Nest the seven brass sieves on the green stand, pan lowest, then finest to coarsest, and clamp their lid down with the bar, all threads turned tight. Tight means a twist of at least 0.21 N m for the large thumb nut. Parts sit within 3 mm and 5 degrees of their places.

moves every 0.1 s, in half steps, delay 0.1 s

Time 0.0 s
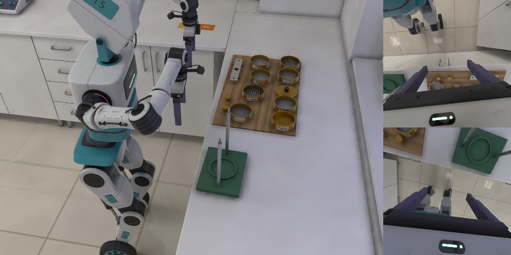C543 R481763559500600500490500401128e458707489 L491753644500600500510500600128e440684699

hold
R499496488500504500500
R499490467500508500500
R500484441500514500500
R500478414500522500500
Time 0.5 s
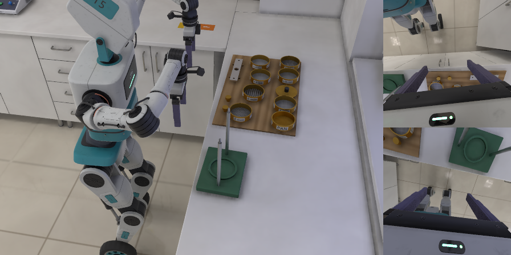C543 R481761552500600500483500401128e454708484 L491753644500600500510500600128e440684699

R499472400500526500500
R499470398498526500500e439508443
R499472398498526500500e441506453
R499472398498526502500e438502458
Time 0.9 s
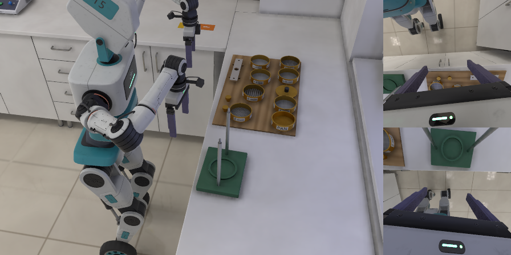C543 R481755530501600501464501407128e440711471 L491753644500600500510500600128e440684699

R501472396498526502500e437498464
R501472398498526500500e439494472
R499472398498526500500e442492477
R499470398498526500500e449494482
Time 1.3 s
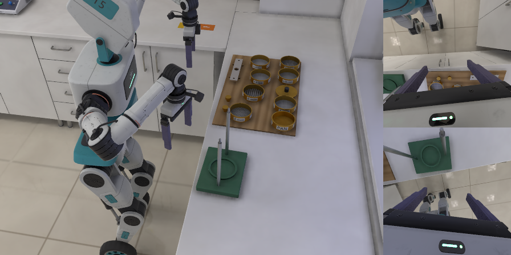C543 R481749507499600501446500416128e427710464 L491753644500600500510500600128e440684699

R501470398498526498500e454492487
R503472397498526498500e460486494
R501472398498526500500e465484497
R501470398498526500500e470478502
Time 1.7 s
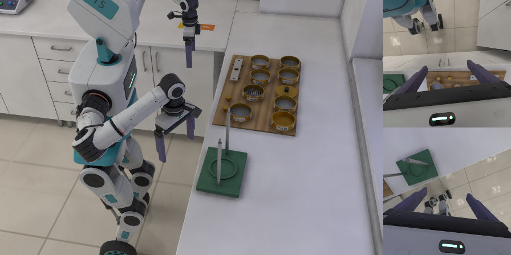C543 R481742484500600501430501428128e417708462 L491753644500600500510500600128e440683699

R501470396496526501500e473474508
R501470396496526499500e484470512
R502474412496524499500e493472514
R501482434498518500500e499478513
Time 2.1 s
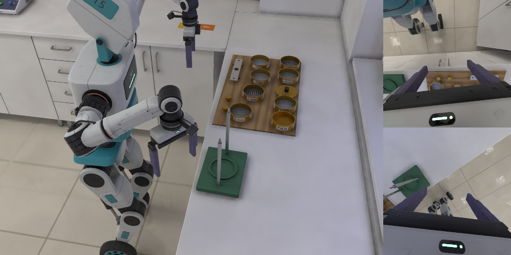C543 R481736463500600501418501443128e414703464 L491753644500600500510500600128e440684699

R502488463498510500500
R503494485
hold
hold
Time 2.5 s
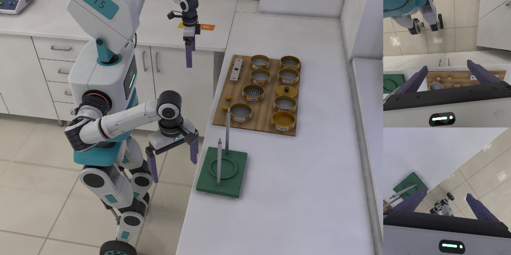C543 R481735458500600501415500447128e414701465 L491753644500600500510500600128e440684699

hold
hold
R500494500e498494500 L500494500e500494500
R500482500e498482498 L500482500e500482500
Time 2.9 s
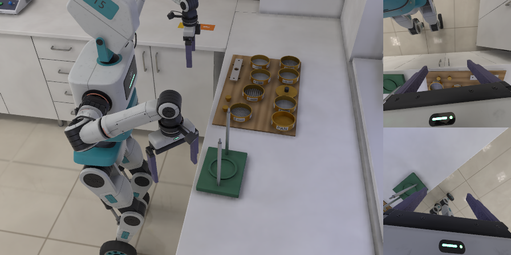C543 R481734458500600500415500447128e414700465 L491753644500600500510500600128e440683698

R500470500e498470498 L500470500e500470500
R500470500e498468498 L500470500e500468500
R500480500e498478498 L500480500e500478500
hold
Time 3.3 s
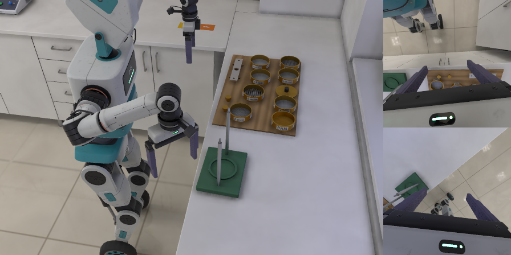C543 R481728458500600500415500447128e414694465 L491747644500600500510500600128e440677699

hold
hold
hold
hold
B500500507
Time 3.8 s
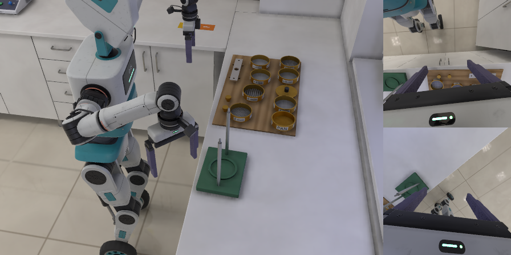C543 R481728458500600500416500446128e414694465 L491747644500600500510500600128e440677699

B500500521
L500500502 B500500536
R503498504 B500500549
L498500502 B500500559
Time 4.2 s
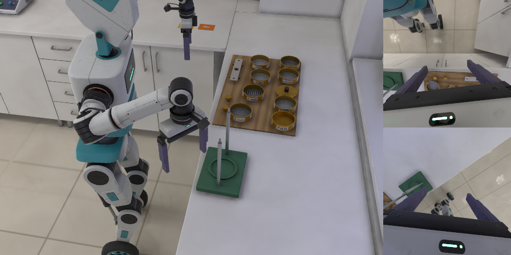C543 R494728467500600500421500438128e427694467 L486747654500600500500500600128e429677703

L498500502 B500500566
R500500502 B500500569
B500500568
B500500563
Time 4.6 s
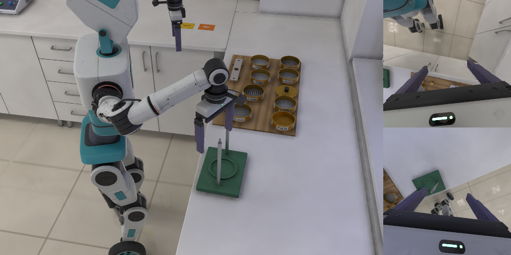C543 R521728494499600500438500422128e452694477 L469747674500600500477500597128e404677708

B500500555
B500500544
L500500498 B500500531
R498500498 B500500516
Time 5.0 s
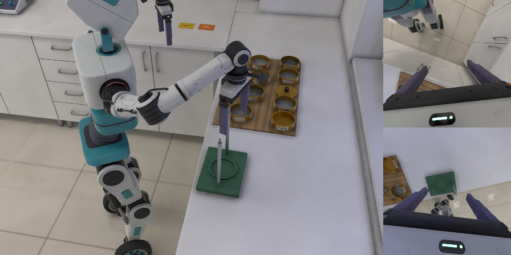C543 R531728510499600500447500415128e468694487 L459747682500600500465500594128e388677708

R499500496500500498500 L502500499 B504500504
B515500499
R502502499 B530500499
B544500500
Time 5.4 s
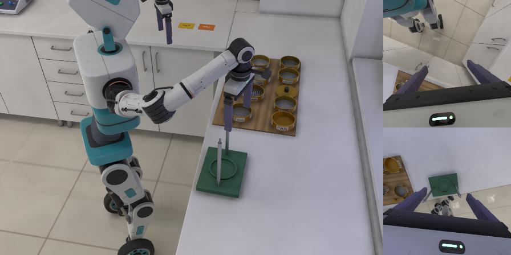C543 R537728512501600500448501415128e474695489 L464746684501600500465500594128e394677710

B553500501
B556500501
B556500501
B551500500
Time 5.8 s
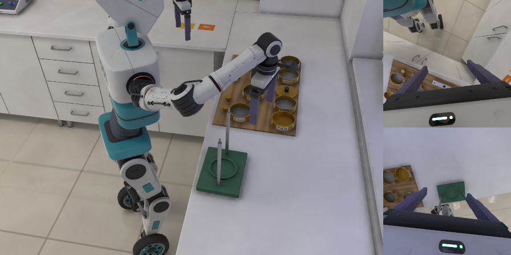C543 R560728521500600500448500415128e497695497 L487747693500600500465500594128e416677719

B543500500
B531500500
B516500500
B503500498
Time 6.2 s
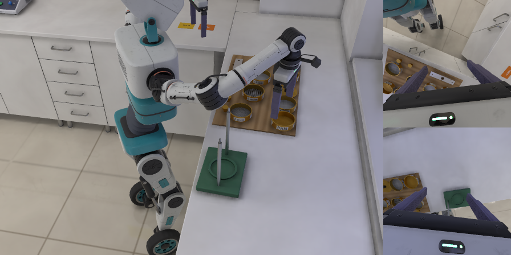C543 R575729527500600500448500415128e511694503 L501747698500600500465500594128e430677724

B498500492
L497498497 B499500484
B500500476
B500500467
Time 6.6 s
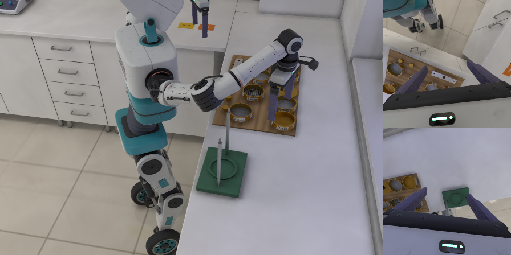C543 R570728520500600500444500417128e506694499 L504747695500600500469500595128e435677724

R498500498 L500500498 B501500459
B501500452
B500500446
L502500500 B500500440
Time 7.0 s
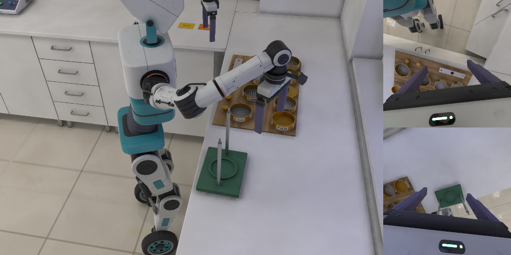C543 R555728501500600500433500426128e489695490 L516747684500600500483500599128e452677722

R498500498 B500500434
R498500498 B500500430
B500500426
B500500423
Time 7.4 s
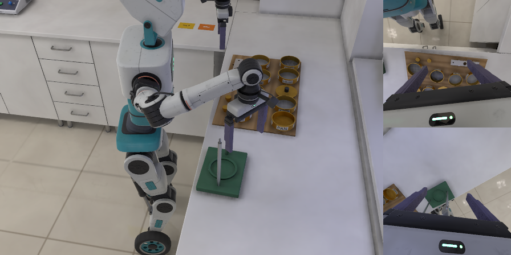C543 R525728475500600500417500445128e462695481 L532747662500600500508500600128e476677716

B500500421
B500500420
B500500420
B500500421
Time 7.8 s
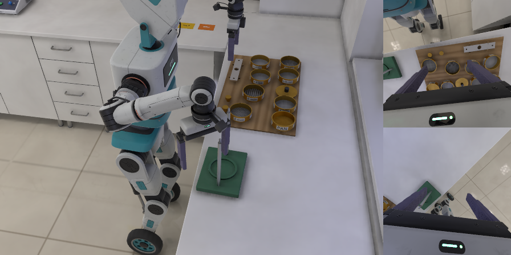C543 R494728459500600500407500464128e430695479 L542747640500600500529500596128e502677703

L500500500 B500500422
B500500424
B500500428
B500500433
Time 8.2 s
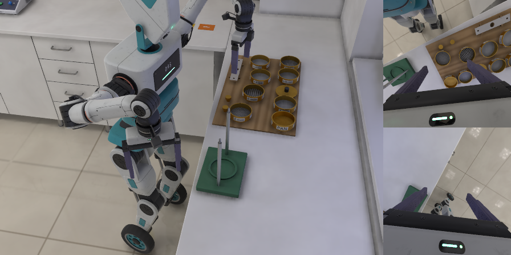C543 R458728450501600500401501487128e400695484 L546747614500600500551500586128e522677685

B500500437
B500500443
B500500449
B500500456
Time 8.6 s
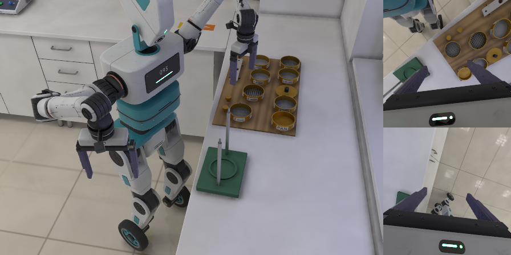C543 R429728448501600500400501505128e378695492 L545747594500600500565500576128e534677668

R501500501 B500500464
R503500500 B500500472
B500500480
L500500503 B500500488
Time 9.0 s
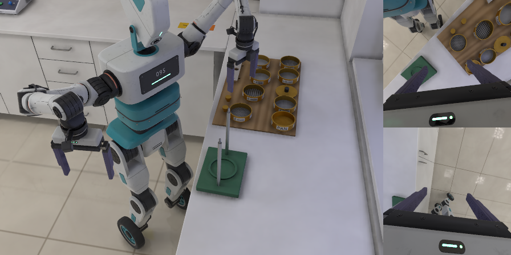C543 R414729450500600500401500515128e368695498 L543747584500600500572500569128e540677659

R502500501
hold
hold
hold
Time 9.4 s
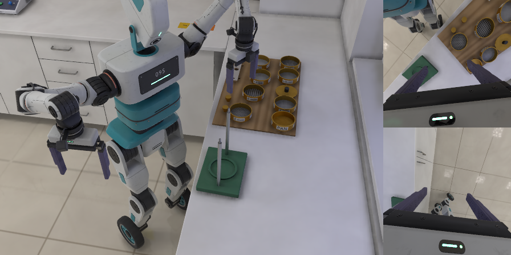C543 R414728450500600500401500515128e367695499 L543747584500600500573500569128e540677659

hold
E504500
E524502
E555505
E586509
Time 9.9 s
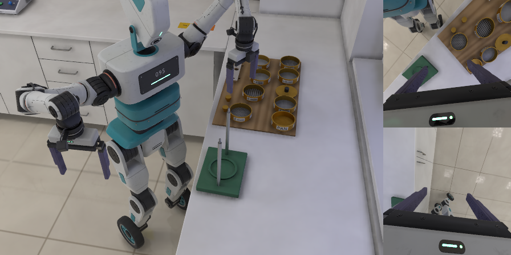C543 R414729450500600500401500515128e367695499 L543747584500600500573500569128e540677659

E603511
E602510
E581508
E549505
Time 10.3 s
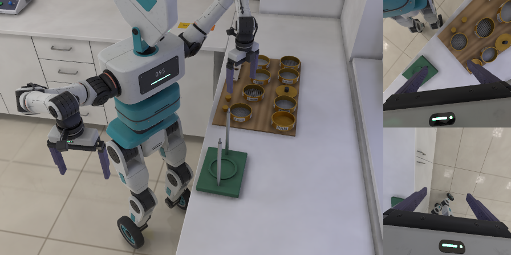C543 R414729450500600500401500515128e367695499 L543747584500600500573500569128e540677659

hold
hold
hold
hold
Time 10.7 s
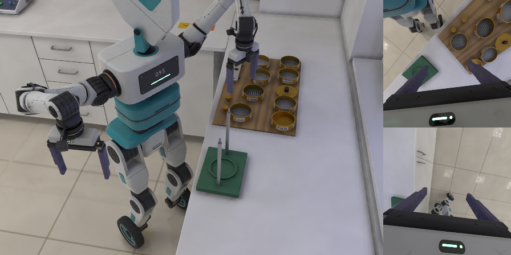C543 R414728450500600500401500515128e367695499 L543747584500600500573500569128e540677659

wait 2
L509508516500504500500e514518516
L521518537500510500500e521536537
L538530565500516500500e521554565
L545536580500518500500e519564576
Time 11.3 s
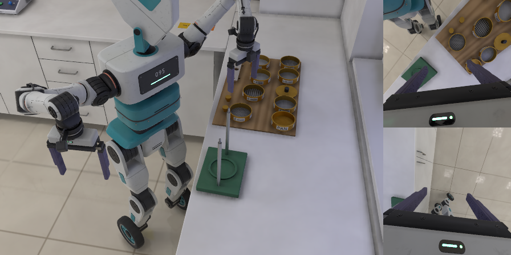C543 R414729450500600500401500515128e367695499 L547750589500600500576500565128e544684667

L531526555500512500500e499530549
Le477482512
Le466456492
L497498499502500499500e463452489
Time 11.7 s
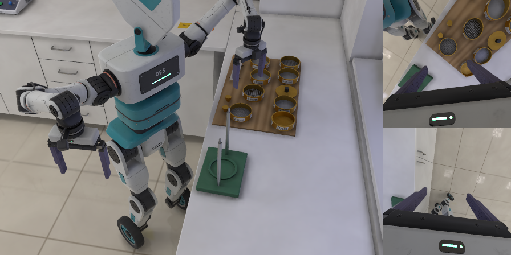C543 R414729450500600500401500515128e367695499 L552754599500600499581500559128e540684673

Le460454488
L505502509500502500500e466468494
L526518542500510500500e495518535
L549538583500520500500e513568578
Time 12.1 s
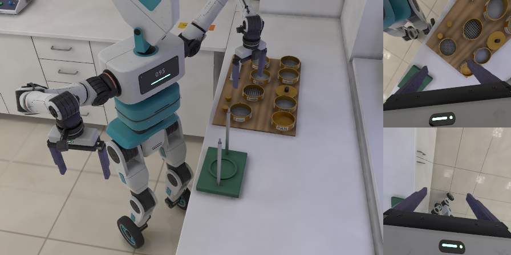C543 R413729450500600500401500515128e367695499 L553754601500600500582500557128e535680675

L552548605500526500500e512594593
L544548608500526500500e500600590
L533546599502526499500e482582578
L522544592503526497500e458536556
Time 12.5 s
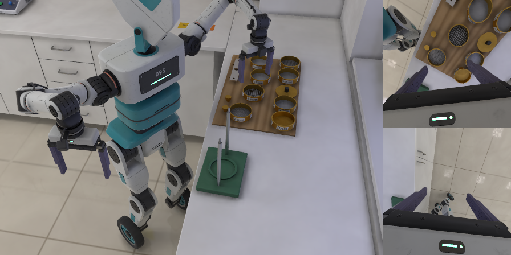C543 R414728450500600500401500515128e367695499 L564765623499600498591502541128e535701695

L513542597503524497500e432498548
L502546609504524499500e416484545
L487548614502524499500
L472548613502524499500
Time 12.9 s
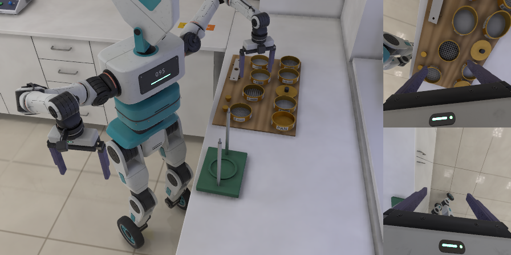C543 R414729450500600500401500515128e367695499 L565776648500600499598500520128e516700705

L458546609502526499500
L451544605502526499500
L461542574502532499500
L488540521503542501500
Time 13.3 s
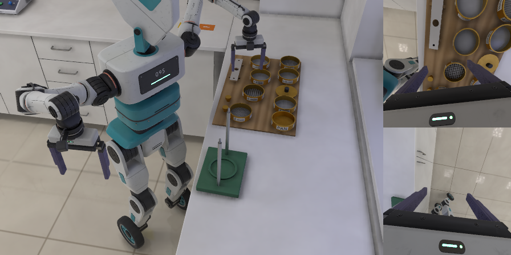C543 R413729450500600500401500515128e367695499 L556785668500600499600500503128e496701711

L520528464503542501497
L545512420503532501500
L556500395502526499500
L558498388502524499500
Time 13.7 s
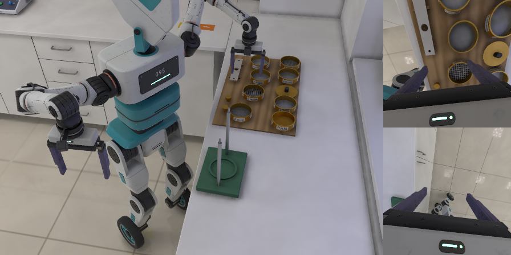C543 R414728450500600500401500515128e367695499 L562790658500600500597500474128e515705709

L558496388499524498500
L558496388497524499500
L558498388500524500500
L558498388500526500500
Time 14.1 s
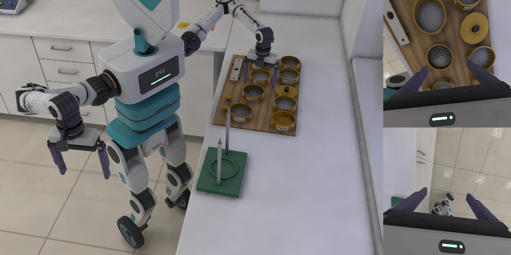C543 R414728450500600500401500515128e367695499 L575789633500600500590501457125e542724696

L558498388499526498500e591622392
L558498388499524498500
L556502389499524498500e558556376
L553514394499526498500e541522389
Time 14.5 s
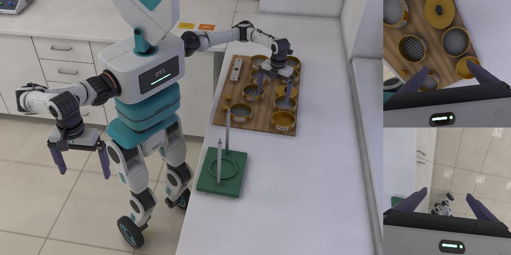C543 R414728450500600500401500515128e367695499 L587789608498600500580501440125e559745669

L544522418499522496500e526504420
L525534456e510502465
L511532484
hold
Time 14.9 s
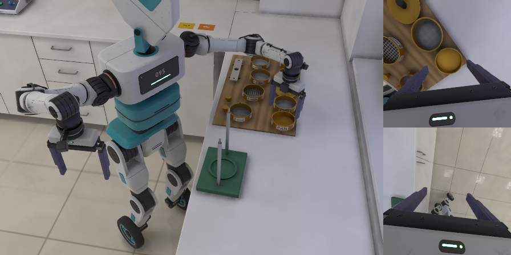C543 R414728450500600500401500515128e367695499 L595795593499600500573501431125e563747658

L502504499
hold
hold
L501510502
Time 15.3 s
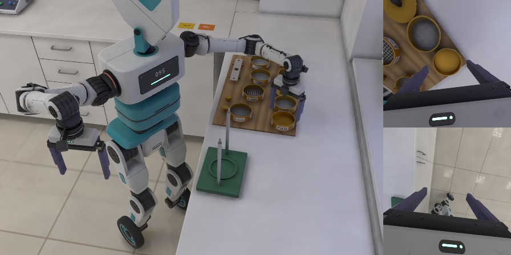C543 R414729450500600500401500515128e367695499 L595796593500600500573500431125e563747658

L500524500
L500536500
L500542500
L500536500
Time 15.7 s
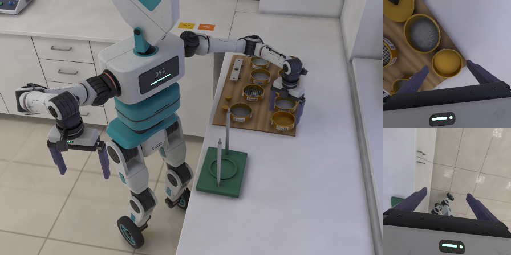C543 R414729450500600500401500515128e367695499 L595802593500600500573500431125e562749659

L500526500
L499514498
hold
L500500500
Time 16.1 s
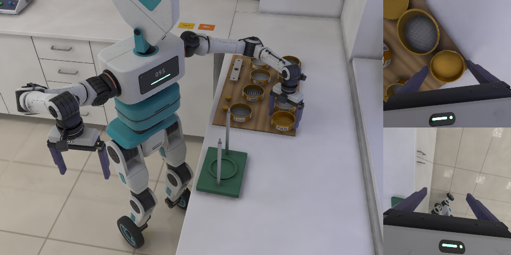C543 R414729450500600500401500515128e367695499 L595806593500600500573500431125e562750660

L500500500500500500468
hold
hold
hold
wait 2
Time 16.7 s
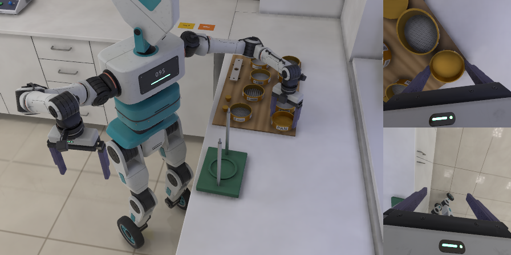C543 R414729450500600500401500515128e367695499 L595806593500600500573500431104e562750659

hold
hold
L500478500
L499452498
L493418492
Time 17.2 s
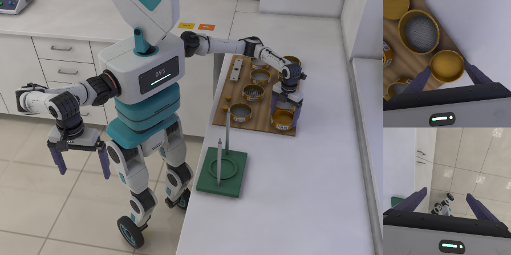C543 R414728450500600500401500515128e367695499 L595801593500600500573500431104e562749659

L481392481e513464475
L462388462e515440470
L447396448e515430461
L441402442500502500500e513428456
